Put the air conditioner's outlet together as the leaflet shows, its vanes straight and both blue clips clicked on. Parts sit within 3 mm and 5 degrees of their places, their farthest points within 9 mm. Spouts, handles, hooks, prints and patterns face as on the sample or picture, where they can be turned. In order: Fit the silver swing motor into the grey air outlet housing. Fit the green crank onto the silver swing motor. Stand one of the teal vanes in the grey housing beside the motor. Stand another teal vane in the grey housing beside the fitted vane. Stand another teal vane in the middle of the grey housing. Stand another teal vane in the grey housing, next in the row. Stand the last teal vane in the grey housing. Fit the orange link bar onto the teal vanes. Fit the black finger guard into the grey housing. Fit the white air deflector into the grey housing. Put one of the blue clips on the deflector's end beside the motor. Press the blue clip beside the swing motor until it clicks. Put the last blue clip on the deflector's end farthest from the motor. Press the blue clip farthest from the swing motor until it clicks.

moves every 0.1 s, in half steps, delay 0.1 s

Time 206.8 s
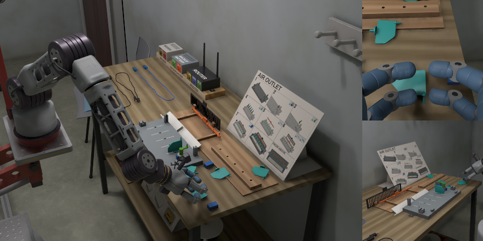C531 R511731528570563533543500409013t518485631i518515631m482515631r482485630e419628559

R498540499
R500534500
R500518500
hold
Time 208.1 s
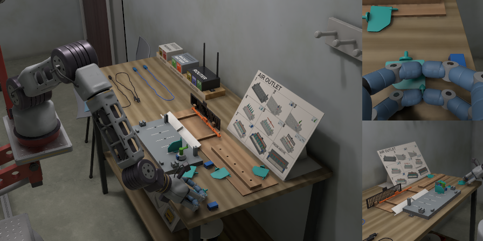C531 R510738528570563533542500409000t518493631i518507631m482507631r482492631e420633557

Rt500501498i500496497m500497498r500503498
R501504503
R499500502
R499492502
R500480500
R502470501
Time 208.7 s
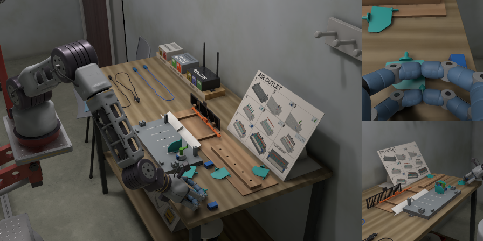C531 R510737528570563533542500409000t518493630i518506630m482507630r482492630e420632557

R500472500
R500482500
hold
hold
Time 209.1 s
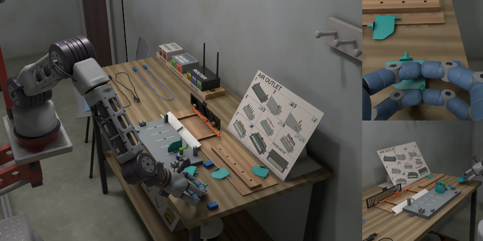C531 R510733528570563533542500409000t518493630i518506630m482507630r482492630e419630559

hold
R500486504
R498468514499498497500
R492444538498496499500
R485434565497490503500
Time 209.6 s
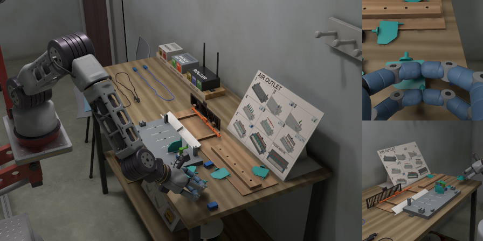C531 R510729530571563533543499410000t518493630i518506630m482507630r482492630e418627560

R477430593489478515500
R469440607481466529500
R463450610471460537500
R455460605465460541500i500498499
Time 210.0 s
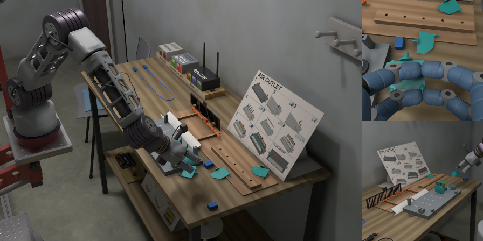C531 R504716548556574537558497418000t518493630i518506630m482507630r482492630e414613573

R452468595459460543500
R453474582454462541500
R456480570451462538500
R460486563448464534500
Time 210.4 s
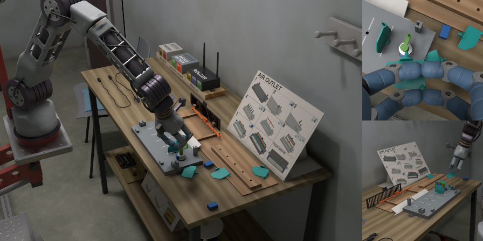C531 R494710566525594522578494438000t518493630i518506630m482507630r482492630e410602591

R465492555445464531500
R471494551442464527500
R478496545442462523500
R484500543445460517500
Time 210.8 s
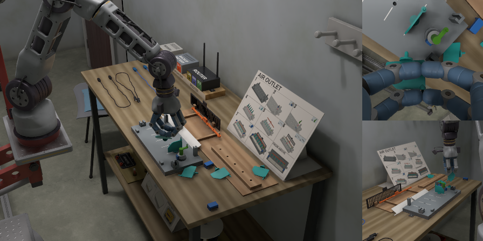C531 R486709576504599488592491462000t518493630i518506630m482507630r482492630e408596606

R491504542444458513500
R496508544446456509500
R503512549447452506500
R508516552451448503500
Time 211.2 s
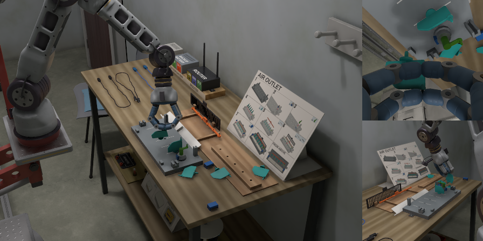C531 R484710584506588453599490495000t518493630i518506630m482507630r482492630e408595618

R515522561456444501500
R516530568463442499500
R518542575473448501500
R516552574483460504500
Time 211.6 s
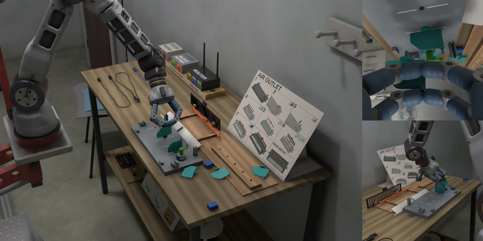C531 R487714597528571436594494535000t518493630i518506630m482507630r482492630e410596629

R513550556491476507500
R504538530495488507500
R502520510
hold
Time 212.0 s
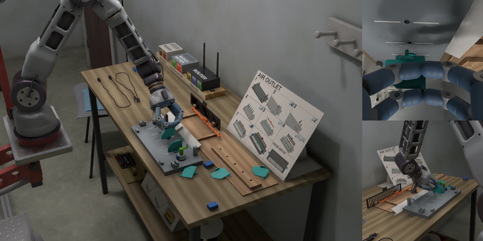C531 R490723607535568436587501549000t518493630i518506630m482507630r482492630e417601636

R500500500
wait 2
R501502498498500499500
R503506499494500498500
R503512499488502497500t500501500
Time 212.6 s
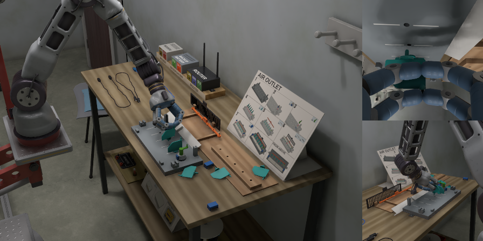C531 R490724606536568436587501549000t518493630i518506630m482507630r482492630e418601636

R503514497485502495500
R505516498487500494500
R503514499491500496500t500501499
R502512501
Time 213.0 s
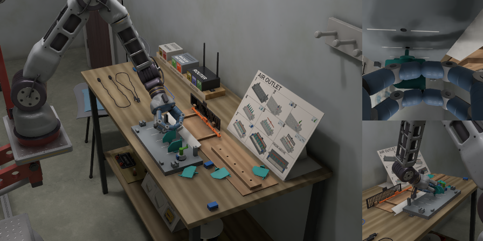C531 R491726606537561430588502548000t518493631i518506630m482507630r482492630e422605639

R500512500
R501512498
R500512500
R500510500
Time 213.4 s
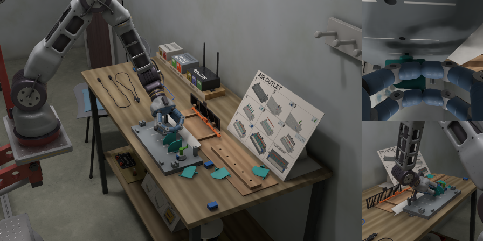C531 R491729606537560429588503548000t518492630i518506630m482507630r482492630e425607640

R500508500
hold
hold
hold
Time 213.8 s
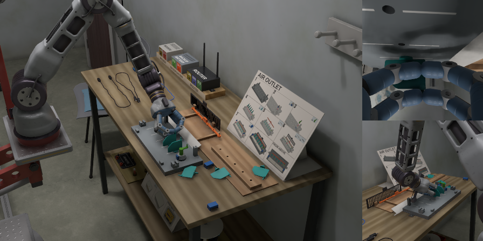C531 R491730606537560429588503548000t518492630i518506630m482507630r482492630e426608640

R500500500504502502500
R500498500509506504500
R503496499518512510500
R503496499521518511500
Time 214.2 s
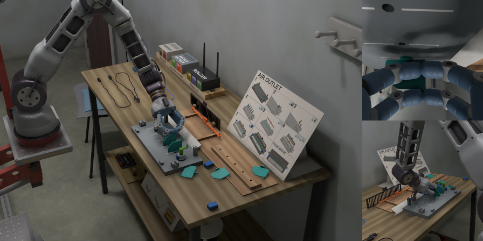C531 R491730606534563430589502546000t518492630i518506630m482507630r482492630e426608640

R504496500518518508500
R504498502511514505500
R503500499506508502500
Rt500502500i500497499
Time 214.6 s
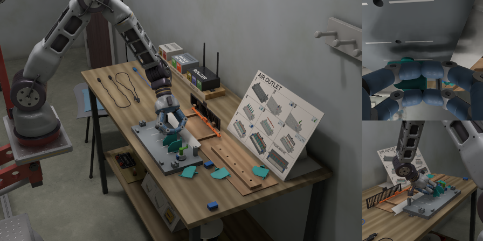C531 R491730606523572435593503536000t518492630i518506630m482507630r482492630e424606637

Rt500502500
Rt500502499
R500500500
Rt500501499i500498498m500498499r500502499
Rt500496500i500504500m500503500r500498500
Rt500492501i500509500m500507500r500493500
Rt500492500i500510500m500509500r500492500
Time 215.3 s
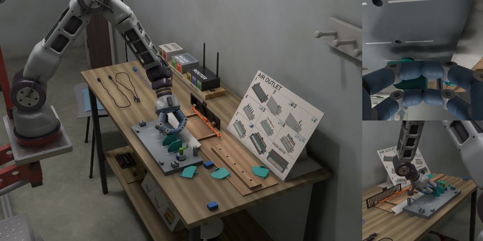C531 R491730606522572435593503535000t518492630i518506630m482507630r482492630e425606637

hold
hold
hold
hold
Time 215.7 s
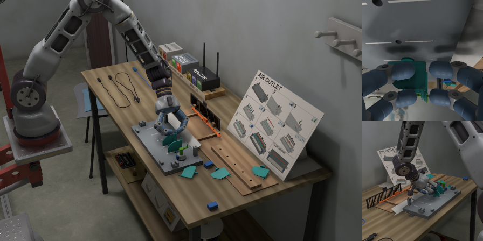C531 R491730606522572435593503535015t518484630i518516630m482516630r482484630e425606637

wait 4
R500494500
R500486500
R500472500
R500462500
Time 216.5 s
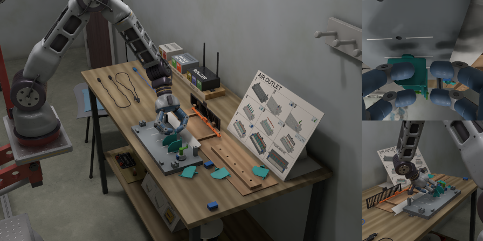C531 R491728606522572435593503536016t518484630i518516630m482516630r482484630e424606636

R502452494503504499500
R507450488504510495500
R514458473512528488500
R518472464520546480500
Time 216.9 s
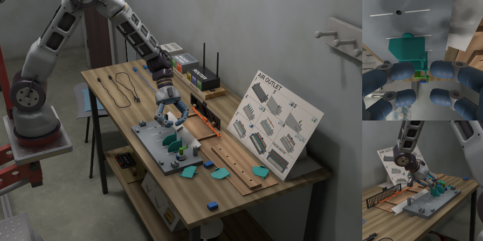C531 R492718604521573435595500531016t518484630i518516630m482516630r482484630e418601635

R524484456524556475500
R524488456525558474500
R524494454525558474500
R522496453525558474500
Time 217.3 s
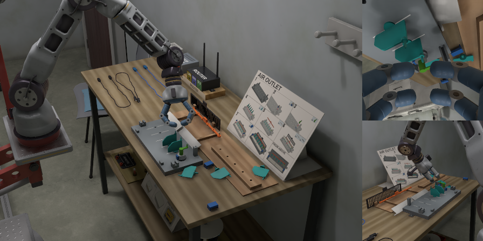C531 R496715596510581443598482492016t518484630i518516630m482516630r482484630e419601628

R522500453525558474500
R522500453525558474500
R523502451525556474500
R523504451524556475500
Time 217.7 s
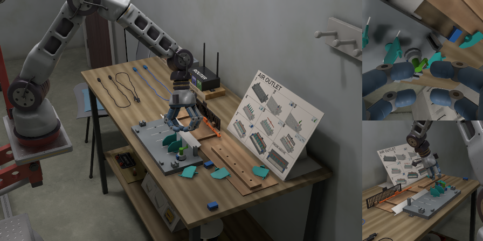C531 R501715587505589455581471450016t518484630i518516630m482516630r482484630e422603621

R522506453524556475500
R522510453525558474500
R521510452523558473500
R522514453525558474500
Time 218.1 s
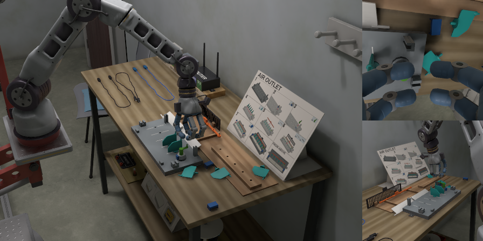C531 R506717578506595469549471418016t518484630i518516630m482516630r482484630e424605612

R522518455525556474500
R521522452525556474500
R520528454525556474500
R520534454524556475500
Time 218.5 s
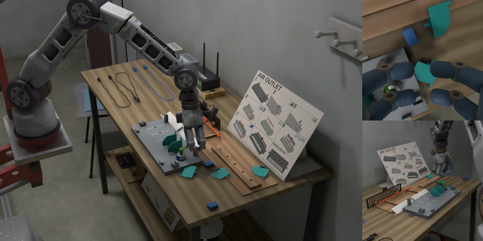C531 R510721568513598483507482402016t518484630i518516630m482516630r482484630e426608604

R518542458522554475500
R515548465520548478500
R510546476513532486500
R507538483505514493500
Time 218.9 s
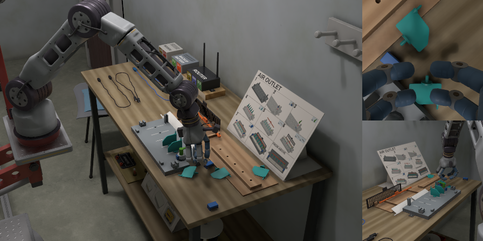C531 R514729561524597491470499404016t518484630i518516630m482516630r482484630e428613596

R503522493
hold
hold
hold
R500504500506500496500
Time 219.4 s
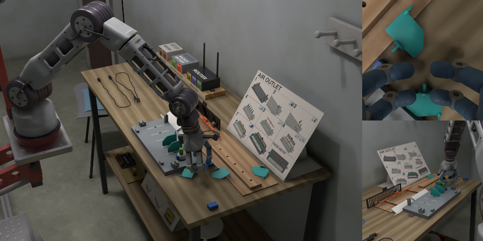C531 R515733559525596491468500405016t518484630i518516630m482516630r482484630e430615594

R498512499510502491500
R497524497514502488500
R497530497514502488500
R497526497510502491500
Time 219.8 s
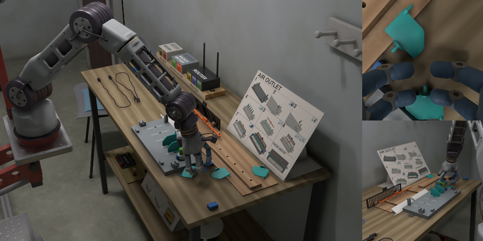C531 R515735559530595497467507406016t518484630i518516630m482516630r482484630e430616592

R499516497
R502508501
hold
hold
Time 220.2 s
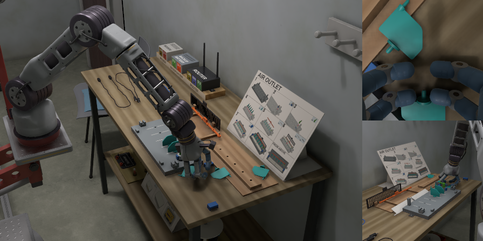C531 R515739559533594501466512407016t518484630i518516630m482516630r482484630e430618589

R500500500t500505500i500497500m500497500r500503500
Rt500506500i500495500m500495500r500505500
hold
Rt500504500i500495500m500495500r500505500
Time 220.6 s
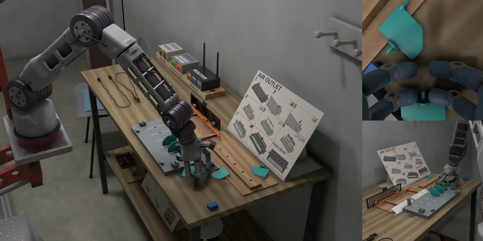C531 R515739559533594501466512407008t518489630i518513630m482513630r482487630e430618589

Rt500503500i500495500m500495500r500505500
Ri500495500m500495500r500505500
Rt500503500i500495500m500495500r500505500
Rt500504500i500496500m500499500r500501500
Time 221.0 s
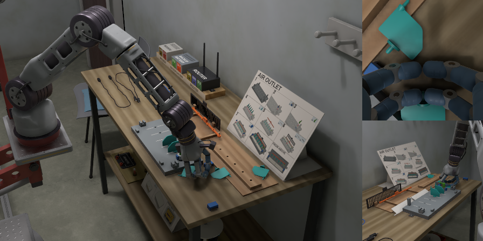C531 R515739559533594501466512407000t518492631i518508631m482509631r482492631e430618589

Rt500500499i500498498m500497498r500503498
Rt500500499i500498498
R500498500m500496498
R500494500
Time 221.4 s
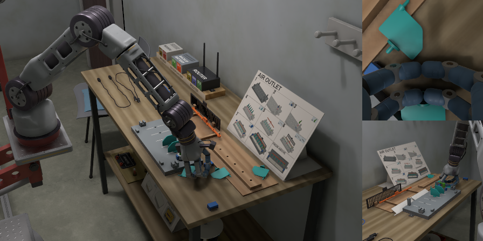C531 R515739559533594501466512407000t518492630i518506630m482509631r482492631e430618589

R500488500
R500484500
R500486500
hold
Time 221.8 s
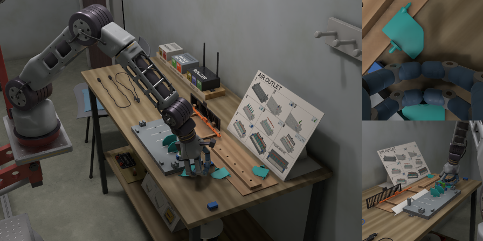C531 R515737559533594501466512407000t518492630i518506630m482508631r482492631e429617590

R500498500
Rm500497498
hold
R502498496498500499500
R510490476490498498500
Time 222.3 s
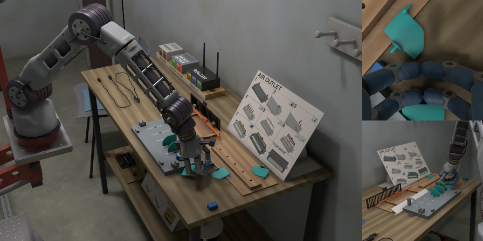C531 R515736559533594501466512407000t518492630i518506630m482508631r482492631e429616590

R522482453478496495500
R529492438472494494500
R527506442472494494500
R517510461482496497500
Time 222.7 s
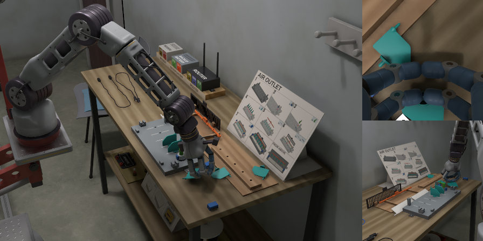C531 R519734551536593490469502405000t518492630i518506630m482508631r482492631e430617589

hold
hold
hold
R500502500
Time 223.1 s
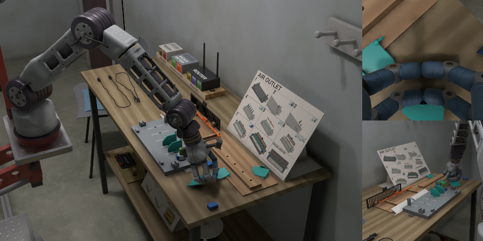C531 R521735546538591484471495405000t518492630i518506630m482508631r482492631e431619589

R500506500
R500512500
R500514500
R500514500
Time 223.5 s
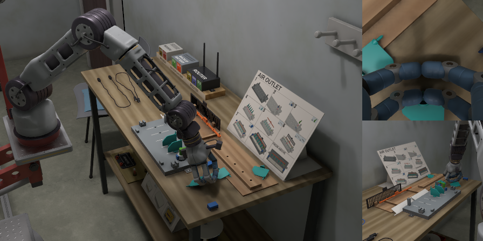C531 R521737546538591484470495405000t518492630i518506630m482508631r482492631e432619588

R500508500
R500504500
hold
hold
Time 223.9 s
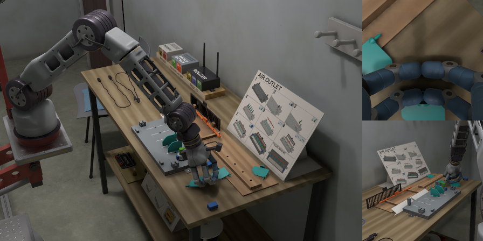C531 R521738546538591484470495405000t518492630i518506630m482508631r482492631e432620588

hold
Rt500498500i500501500m500500499r500500499
Rt500494500i500507500m500505499r500495499
Rt500491501i500510500m500508500r500492500
Ri500509501m500508501r500492501
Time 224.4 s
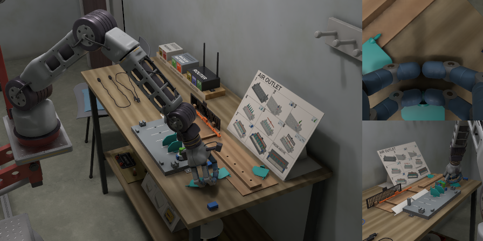C531 R521738546538591484470495405004t518489630i518509630m482510630r482490630e432620588

Rt500496500
hold
Rm500501500
Ri500501500r500499500
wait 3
R500494500
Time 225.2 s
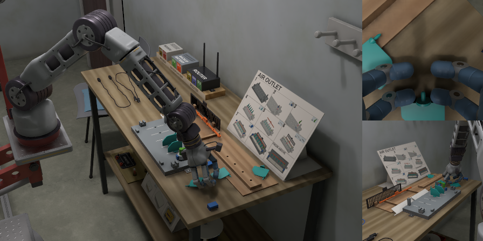C531 R521738546538591484470495405018t518483630i518517631m482517631r482483631e432620588

R498486499498500499500t500502500i500498500m500498500r500502500
R489474500492502492500t500502499i500497498m500497498r500503498
R480468500487502484500t500501500i500498500m500499500r500502500
R469470502487500475500t500502500i500497499m500497499r500503499
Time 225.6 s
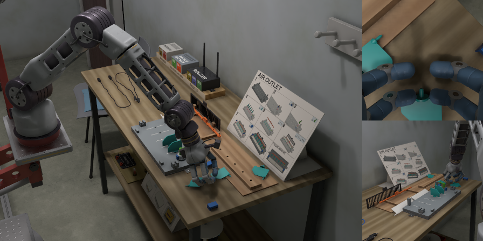C531 R520735546541589480470493405014t518485630i518515630m482515630r482485630e431618589

R467482501489500476500t500500501i500500501m500500501r500500501
R474492500492502483500
hold
hold
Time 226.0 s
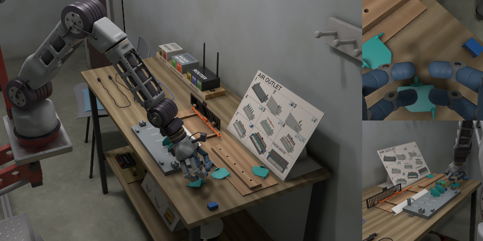C531 R515731546552581474468491406013t518485631i518514631m482514631r482486631e424611591

R501500498
hold
hold
R486496498492498492500
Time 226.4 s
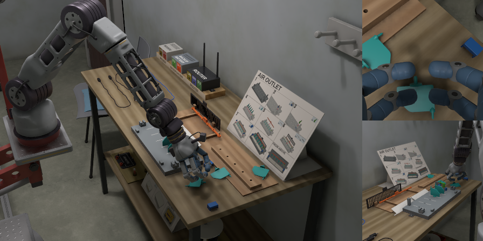C531 R515731545552581474468491406013t518485631i518515631m482514631r482485631e424611591

R473494497485498485500
R467494496488496477500
R468500497498494475500
R468500497503492473500
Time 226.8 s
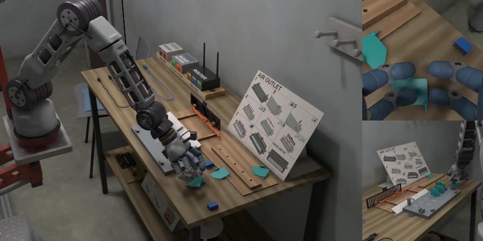C531 R510730544562573470468488406013t518485631i518515631m482515631r482485631e422609591

R470504498508492475500
R477506499511494479500
R485504500510496487500
hold
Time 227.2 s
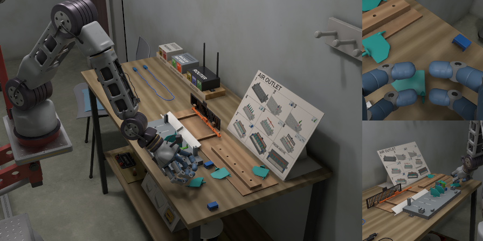C531 R505730544574563477472499404013t518485631i518515631m482515631r482485631e418609586

R500500500
hold
hold
R500510500
R501522498
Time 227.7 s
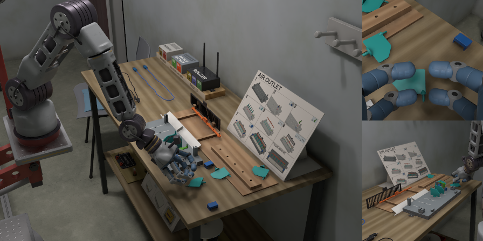C531 R505730544575563478472500404013t518485631i518515631m482515631r482485631e418609585

R501536498
R500540500
R500532500500498500500
R500518500
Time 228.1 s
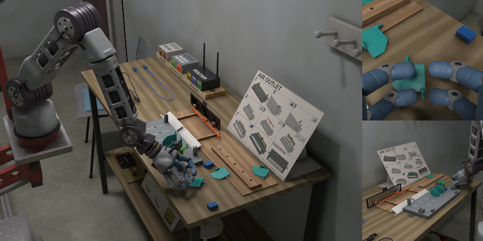C531 R505736544574563478472500404013t518485631i518515631m482515631r482485631e421613582

hold
R500506500
hold
Rm500501500
hold
R497504501
R497500501m500501501r500499501
hold
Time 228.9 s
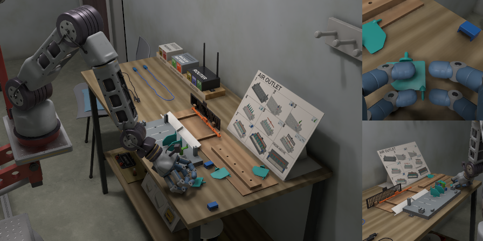C531 R505738544575563479473500404013t518485631i518515631m482515630r482485630e422615581

R497502501
Rt500502500i500498500m500498500r500501500
Rt500505500i500495500m500495500r500505500
hold
Rt500505500i500495500m500495500r500505500
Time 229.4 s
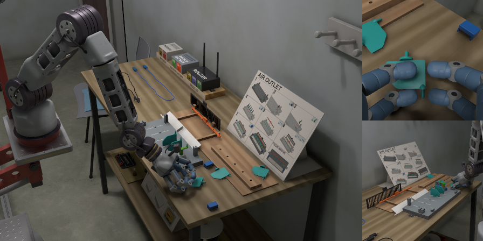C531 R505738544575563479473500404008t518488631i518512631m482513631r482487630e422614581

Rt500504500i500495500m500495500r500505500
Rt500504500i500495500m500495500r500505500
Rt500504500i500495500m500495500r500505500
Rt500500499i500498499m500499500r500501500
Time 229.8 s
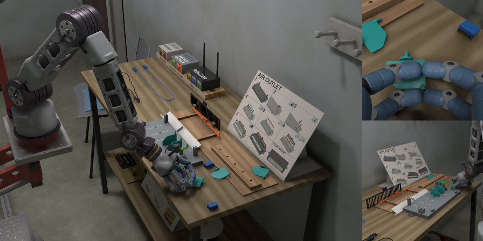C531 R505738544575563479473500404000t518493631i518507631m482508631r482493631e422614581

Rt500502498i500495497m500496498r500504498
Rt500501498i500497497m500497498r500503498
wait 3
R500496500
R500486500
R501474498
R501472498
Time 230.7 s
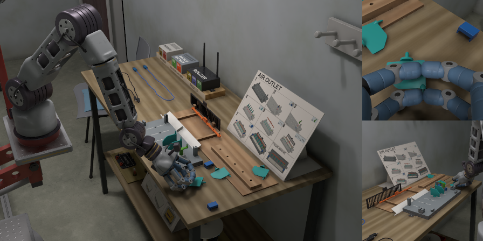C531 R505736544575563479473500404000t518493630i518506630m482507631r482493631e422614582

R500476500
hold
R500494500
hold
